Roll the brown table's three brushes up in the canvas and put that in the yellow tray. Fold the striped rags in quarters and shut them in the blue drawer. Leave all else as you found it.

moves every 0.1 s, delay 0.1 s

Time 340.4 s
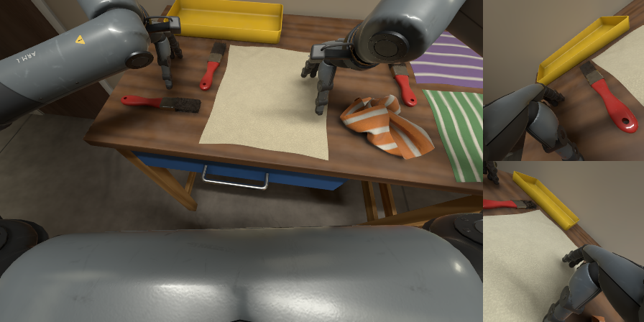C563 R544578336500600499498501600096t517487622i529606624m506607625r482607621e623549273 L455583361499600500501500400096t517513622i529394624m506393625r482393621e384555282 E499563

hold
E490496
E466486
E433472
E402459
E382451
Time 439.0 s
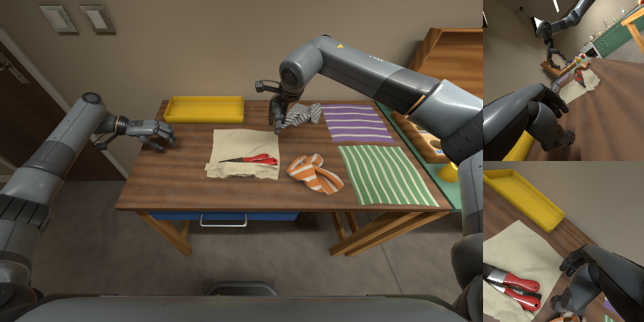C552 R532603370500597474501526597050t516513624i527580625m506580625r484580621e599551300 L429629371541591507410542485035t517479623i526428625m506427625r485427621e394584281 E500552

hold
L503498500500496501500
L507496499500492501500
L510495498499488501500
L512494497499485501500
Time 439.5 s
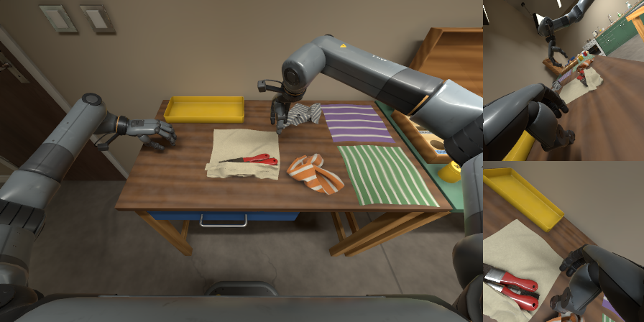C552 R532603370500597474501526597050t516513624i527580625m506580625r484580621e599551300 L431628370540591510411541478035t517479623i526428625m506427625r485427621e391585275 E500552

L514493497499484501500
L515494497499484501500
L516496497499484502500
L516497497499484502500
L516497496500484501500e488488486
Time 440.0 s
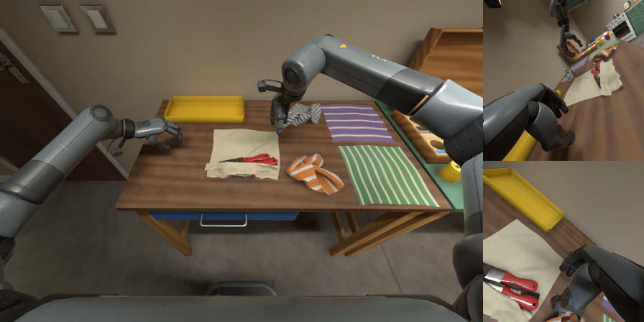C552 R532603370500597474501526597050t516513624i527580625m506580625r484580621e599551300 L439625369532593519421537451035t517479623i526428625m506427625r485427621e384583264 E500552

L517497496500484501500e489486489
L517498496499484501500e493490492
L518498496499484501500e498500493
L519499496499484501500
L520500495499484501500
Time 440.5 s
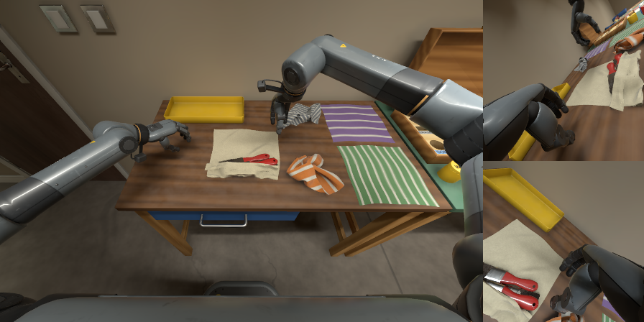C552 R532603370500597474501526597050t516513624i527580625m506580625r484580621e599551300 L449624367523594526438535430035t517479623i526428625m506427625r485427621e382582259 E500552

L521501495499484501500
L522502495499484501500
L524502494498484501500
L526503492498484501500
L527505492498484502500
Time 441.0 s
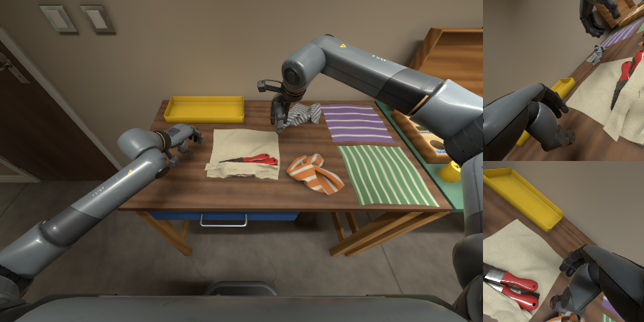C552 R532603370500597474501526597050t516513624i527580625m506580625r484580621e599551300 L461624364514595528461531413035t517479623i526428625m506427625r485427621e396602257 E500552

L526505492498484502500
L523505493498484501500
L520506494498484501500
L515506496498485501500
L510506497499486501500
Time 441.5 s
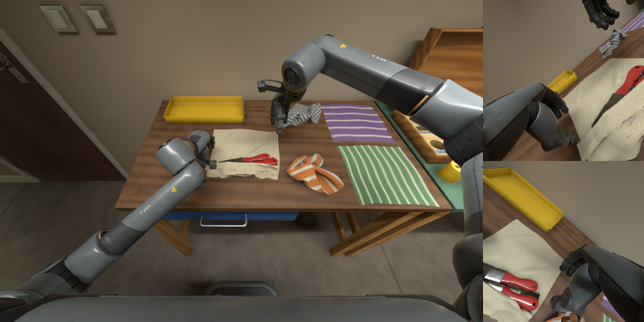C552 R532603370500597474501526597050t516513624i527580625m506580625r484580621e599551300 L473628360503596527489527404035t517479623i526428625m506427625r485427621e413614259 E500552

L504507498499492501500
L501508499
L499508500500500500500
L499509500
L500509500
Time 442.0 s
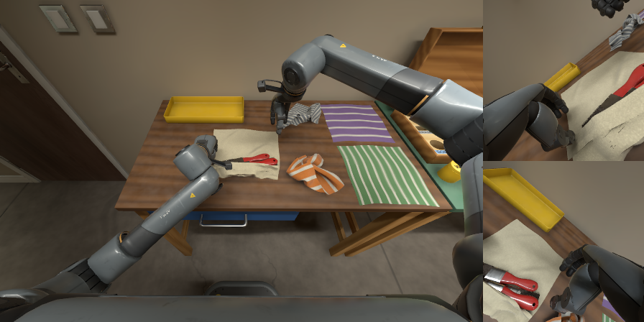C552 R532603370500597474501526597050t516513624i527580625m506580625r484580621e599551300 L474632359500596526499526404035t517479623i526428625m506427625r485427621e417616258 E500552

L501509500
L501508500
L500505500
hold
hold
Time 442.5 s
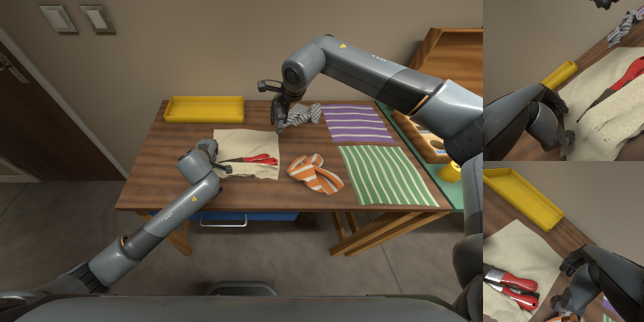C552 R532603370500597474501526597050t516513624i527580625m506580625r484580621e599551300 L475635359500596526499526404035t517479623i526428625m506427625r485427621e417616257 E500552

L500500500
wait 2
L500501499
L500502499
L500502498
L500501497
L500501495
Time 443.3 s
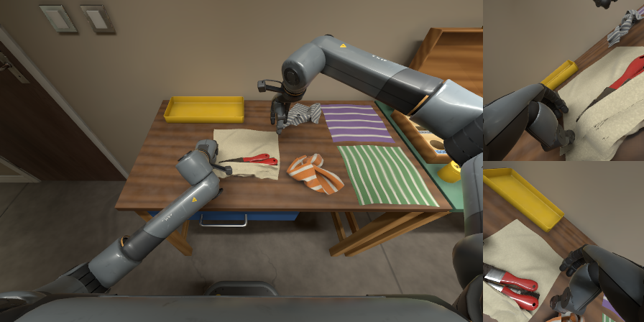C552 R532603370500597474501526597050t516513624i527580625m506580625r484580621e599551300 L475636359500596526499526404034t517478623i526428625m506427625r485427621e417616256 E500552

L499501493
L499501491t500502501
L499501490
L500501488t500503501
L499501487
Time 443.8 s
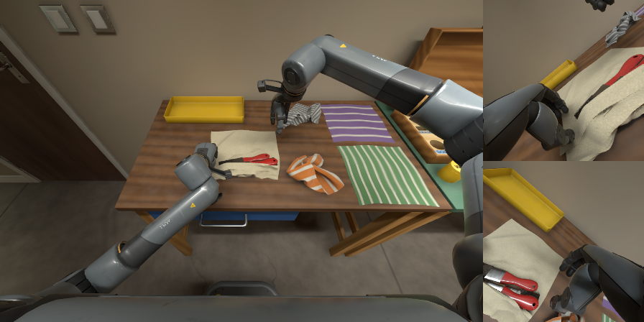C552 R532603370500597474501526597050t516513624i527580625m506580625r484580621e599551300 L474636354500596526499526404033t517477624i526428625m506427625r485427621e416617252 E500552

L499501488t499505501
L499502491t499505500e496499495
hold
R500500500 L500502499t499505500
hold
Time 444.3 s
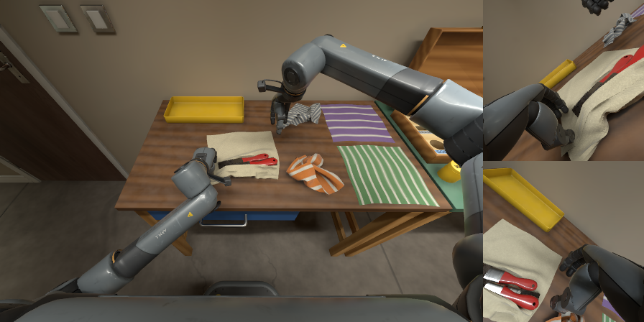C552 R532603370500597474501526597050t516513624i527580625m506580625r484580621e599551300 L474636350500596526499526404034t517478623i526428625m506427625r485427621e414617250 E500552

hold
R489500501498500500500 Lt499505501
R476501503496500500500
R464504505495500500500 L499502500t500505501
R457507505494500500500 Lt500505500
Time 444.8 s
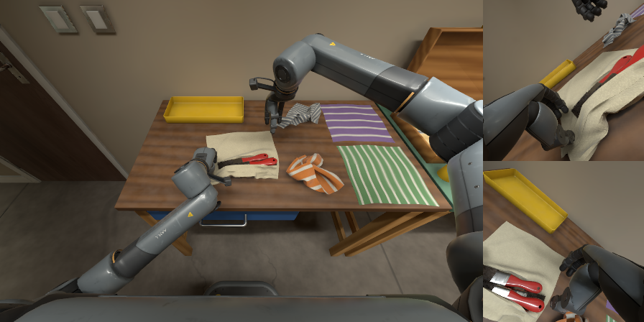C552 R523604371499595469501531595050t516513624i527580625m506580625r484580621e591552305 L474636350500596526499526404035t516479624i526428625m506427625r485427621e414617250 E500552

R456510504493500500500
R459512503493500500500
R462515502493500500500
R464516502493500500500
R466518501493500500500
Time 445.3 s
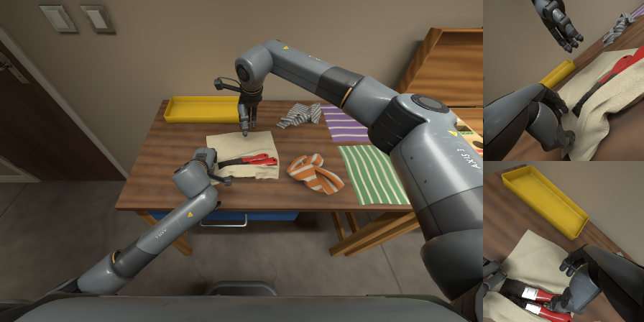C552 R501611372499590456501544590050t516513624i527580625m506580625r484580621e568555313 L474636350500596526499526404035t517479623i526428625m506427625r485427621e414617250 E500552

R467520500494500500500
R468526499496500500500
R470530498
R478529497
R487525497
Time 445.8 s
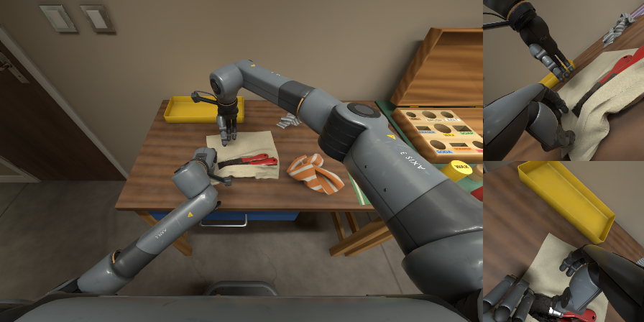C552 R485625372500586450501550586050t516513624i527580625m506580625r484580621e549561313 L474636350500596526499526404035t517479623i526428625m506427625r485427621e415617249 E500552

R494519498
R498514500 Lt499504501
R500510501
R500509500
R500507500
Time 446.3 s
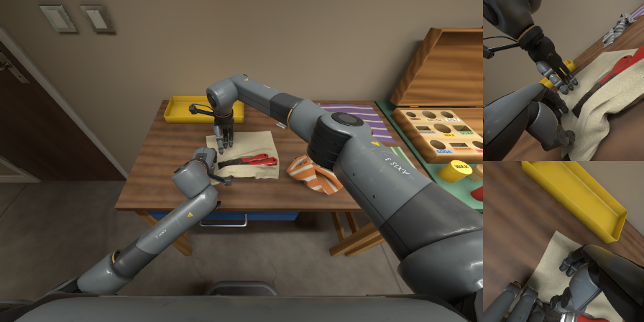C552 R483633371499587450501550587050t516513624i527580625m506580625r484580621e546564312 L474636350500596526499526404035t517479624i526428625m506427625r485427621e414617250 E500552

R501506500 Lt499504500
hold
R500502500
hold
Ri500502501m500501500
Ri500503501
hold
Ri500504500
L499502497t500503501
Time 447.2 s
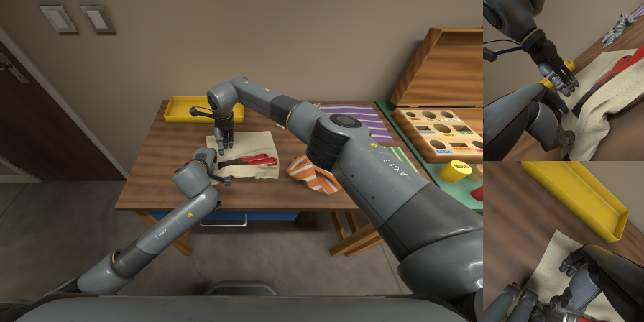C552 R483634372499587451501549587050t516513624i526578625m506580625r484580621e546564312 L474636350500596526499526404035t517479623i526428625m506427625r485427621e414617250 E500552

Ri500504500 L499502493499500500500
Ri500505500 L499503488
L499503485499500500500
L498503485
Ri501505501 L498503485498500500500t499506500
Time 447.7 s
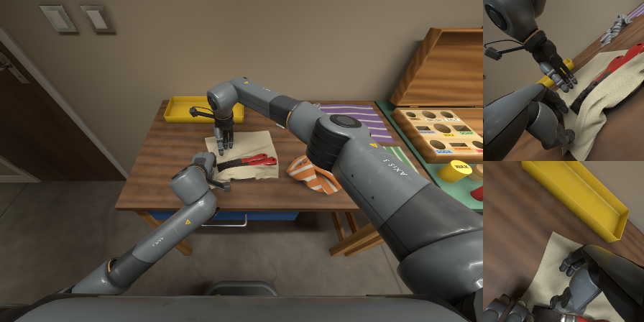C552 R483634372499587451501549587050t516513624i526579624m506580625r484580621e546565312 L474636344500597525499525403033t517477624i526428625m506427625r485427621e413617245 E500552

L498503485
Ri501506500 L499503485t499507500
L499503488499500501500
L499503492
Ri501506500 L500503496499500500500
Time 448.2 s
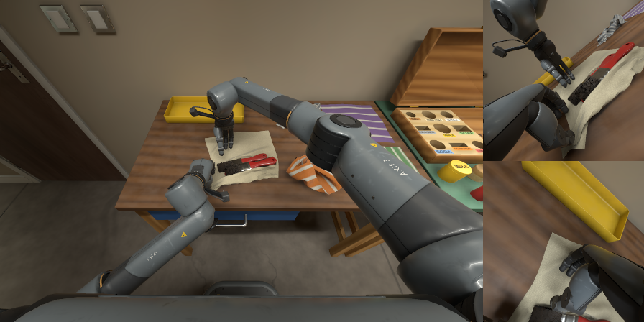C552 R483634372499587451501549587050t516513624i526579624m506580625r484580621e546565312 L473636337500597524499524403035t516479623i526428625m506427625r485427621e412617240 E500552

hold
Ri501507501
hold
L500503500t500506501
L500503498
L500503495499500500500t501505501
Ri501507500 L500504491
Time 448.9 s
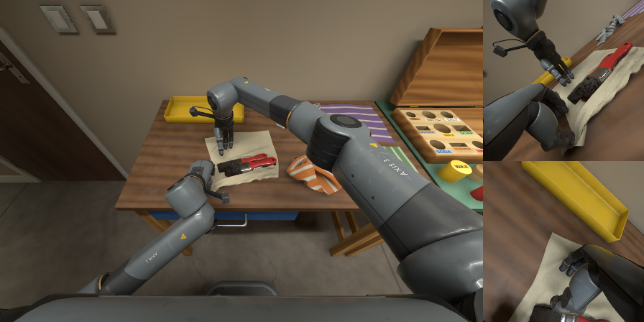C552 R483634372499587451501549587050t516513624i526579625m506580625r484580621e546564312 L473636336500597523499523403035t516479624i526428625m506427625r485427621e412617239 E500552

L500504489499500500500e496497493
Ri501508500 L500504489498500500500
L500504489
L500504489498500501500
L500504488
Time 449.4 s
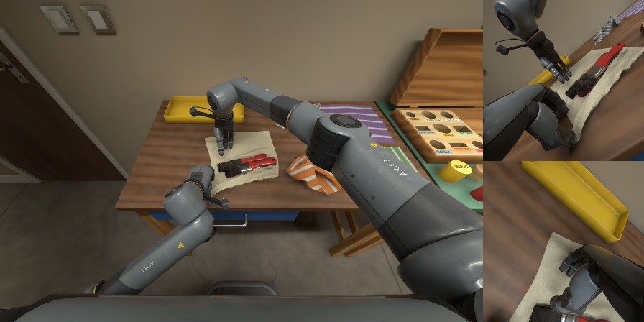C552 R483634372499587451501549587050t516513624i527580625m506580625r484580621e546565312 L474636330500598521499521402035t518479624i526428625m506427625r485427621e411616235 E500552

L500504488498500500500
L500504489t499506501
L499504492
L499504494499500500500
L500504496t498508500
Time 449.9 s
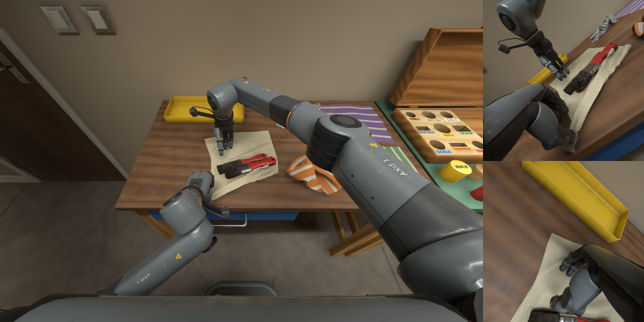C552 R483634372499587451501549587051t516513624i527580625m506580625r484580621e546565312 L474636324500598519499519402033t518477624i526428625m506427625r485427621e410615231 E500552

Lt498509500
hold
hold
Lt499508501
Ri501508500 Lt499508501
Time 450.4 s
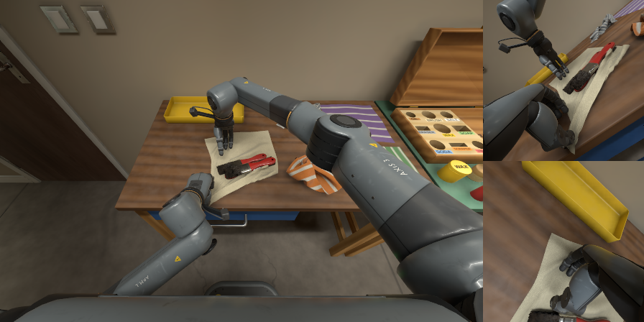C552 R483634372499587451501549587051t516513624i527580625m506580625r484580621e546565312 L474636324500598518499518402035t517479623i526428625m506427625r485427621e410615231 E500552

Ri501508499
R501503502501500500500
R501503504502500500500
R501503506504501499500
R501503507505502499500i501508501
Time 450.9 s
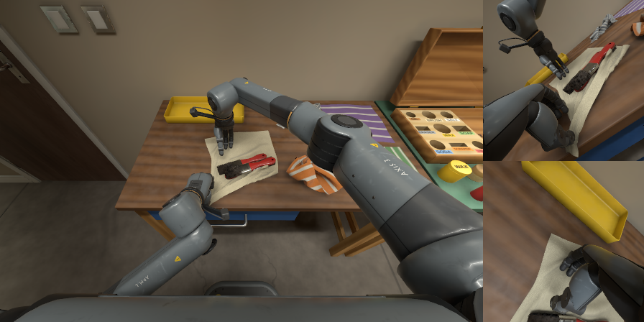C552 R483634373499588453501547588051t516513624i527580624m506580625r484580621e546564313 L474636324500598518499518402035t517479624i526428625m506427625r485427621e410615231 E500552

R501503507505501500500
R502503508506501500500
R502504508506502499500
R501504508506502499500
R501503508506502500500e504504500 Lt500507501
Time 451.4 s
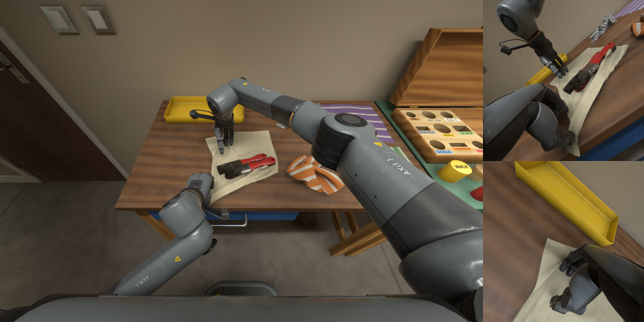C552 R483635376499593463504537593050t516513624i526579624m506580625r484580621e548564313 L474636324500598518499518402036t516479624i526428625m506427625r485427621e410615231 E500552

R502503508506502500500
R502504508506501499500
R502504508506501499500
R501504508506502500500
R501504509505502500500i501510500
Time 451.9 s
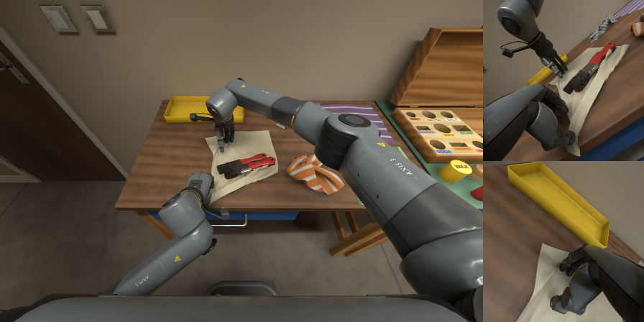C552 R484635380498596474506526596050t516513624i527580625m506580625r484580621e551564313 L474636324500598518499518402035t517479624i526428625m506427625r485427621e410615231 E500552

R502503507504501499500
R502503505503501499500
R502503504
hold
Lt500507500
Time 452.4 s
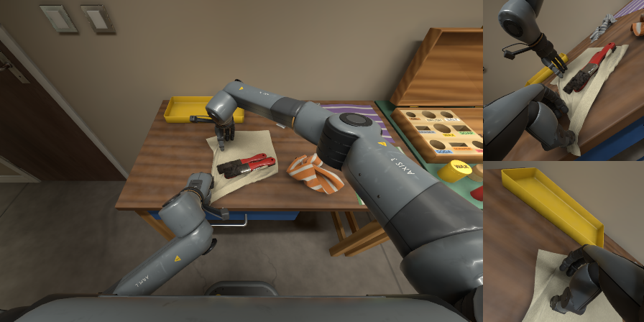C552 R484636382498598479508521598051t516513624i527580625m506580625r484580621e551564313 L474636324500598518499518402035t517479623i526428625m506427625r485427621e410615231 E500552

hold
Lt500506500
L499499502499500500500
L499495503
R501503502i501507501 L499491504499500500500t499503501
L499489504498500500500t500497500
Ri500504501 L499488504t500495500
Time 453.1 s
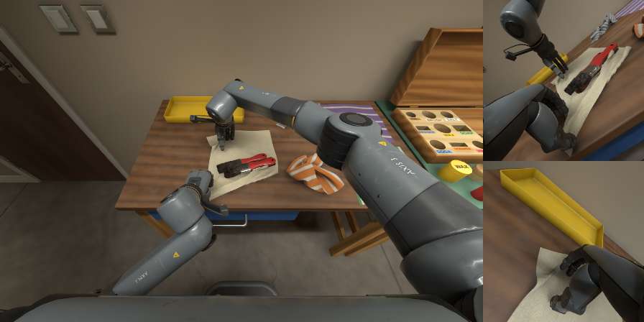C552 R484635382498598480508520598052t516513624i527583625m506580625r484580621e551564313 L473633324500599516499516401040t516484624i526428625m506427625r485427621e411616234 E500552

Ri500503500 L499489504499500500500
Lt500497500
Ri500502500 L500499501499500500500
Ri500502500
L500500501
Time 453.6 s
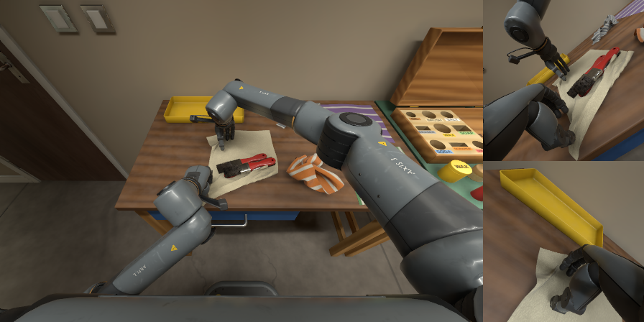C552 R484635382498598480508520598052t516513624i527582625m506580625r484580621e551564313 L473630325500599514499514401035t517479624i526428625m506427625r485427621e412616236 E500552

Ri500501500
hold
Ri500500499
L499500502
hold
Ri500499500 L500501501
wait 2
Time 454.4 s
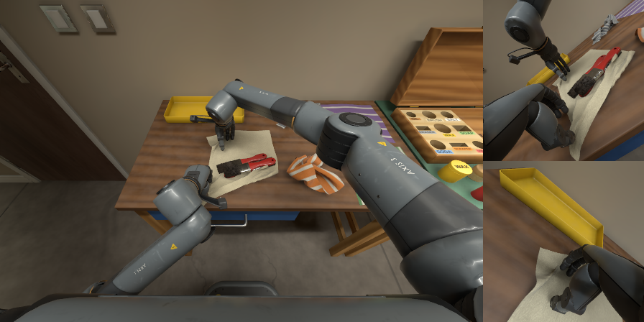C552 R484636382498598480508520598052t516513624i527582624m506580625r484580621e551564313 L473630325500599514499514401035t517479624i526428625m506427625r485427621e412616236 E500552

R501503502500501500500i500498501 L496497503499500500500
R502503504501501500500 L492494506498500500500e495497507
R503503507502502499500 L487492509497500500500
R504503509502503499500m500501500 L484491512497500500500
R504503510502503500500i500503500 L483490513497500500500
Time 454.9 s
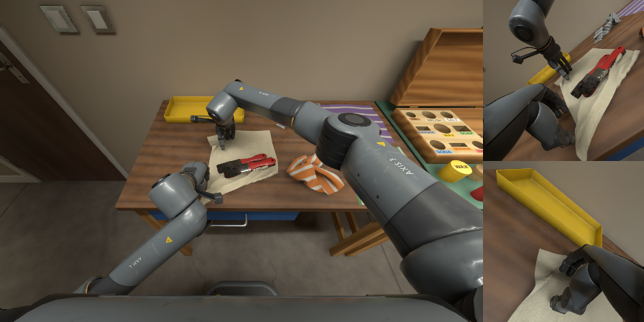C552 R485636385498598483510517598049t516513624i526577625m506579625r484580621e550564313 L469627328500599511499511401035t517479624i526428625m506427625r485427621e410615239 E500552

R503503510503503500500 L483490513496500500500
R503503509503503499500i500504500 L484490512496500500500
R503503510503503499500i500505500 L483490512496500500500
R503503510503503499500 L483490512496500500500
R503503509502502500500m500502500 L484490512497500500500
